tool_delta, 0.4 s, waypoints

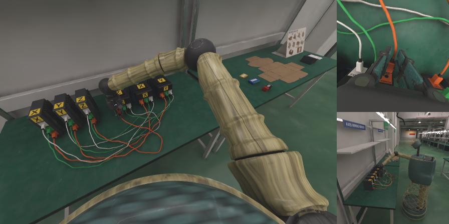R -323 609 547, -2 100 3, -88 0 -47, 18. Base. Head -8 47. Camera 678, 0 73 68, 100 0 0

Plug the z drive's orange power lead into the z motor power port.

R494499500500500500492 B500500500
